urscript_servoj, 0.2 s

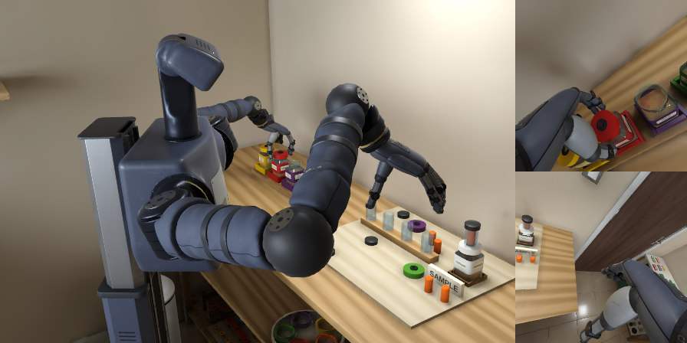R joints 110 45 -76 116 -100 97 -111, 486 -148 389, 0 0 -100, 100 0 0, 96, tips 15 -12 123, 21 106 124, 4 106 125, -13 107 122, -28 104 102. L joints 110 120 -107 66 94 -52 -23, 203 824 118, -1 0 -100, -83 -56 1, 62, tips 14 -7 124, 25 -84 125, 7 -84 125, -10 -42 58, -22 -41 52. Torso joints 669. Base. Camera 323 -1098 857, -10 92 -39, 99 9 -5
servoj([1.9193, 0.7841, -1.3195, 2.0270, -1.7420, 1.6966, -1.9355]) # right
rq_move(0) # right
set_thumb([0.015, -0.012, 0.123]) # right
set_index([0.021, 0.106, 0.124]) # right
set_middle([0.004, 0.106, 0.125]) # right
set_ring([-0.013, 0.107, 0.122]) # right
set_little([-0.028, 0.104, 0.102]) # right
servoj([1.9182, 2.0857, -1.8626, 1.1462, 1.6478, -0.9112, -0.4079]) # left
rq_move(90) # left
set_thumb([0.014, -0.007, 0.124]) # left
set_index([0.025, -0.084, 0.125]) # left
set_middle([0.007, -0.084, 0.125]) # left
set_ring([-0.010, -0.042, 0.058]) # left
set_little([-0.022, -0.041, 0.052]) # left
set_torso([0.669])
set_base([0.000, 0.000, 0.0000])

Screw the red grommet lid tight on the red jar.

servoj([1.9203, 0.7817, -1.3193, 2.0247, -1.7417, 1.6975, -1.9356]) # right
servoj([1.8164, 2.1099, -1.8535, 1.3024, 1.3649, -0.8294, 0.1740]) # left
set_thumb([0.015, -0.008, 0.124]) # left
set_index([0.024, -0.086, 0.125]) # left
set_middle([0.007, -0.085, 0.125]) # left
set_ring([-0.010, -0.041, 0.062]) # left
set_little([-0.021, -0.039, 0.057]) # left
set_base([0.000, 0.000, -0.0002])
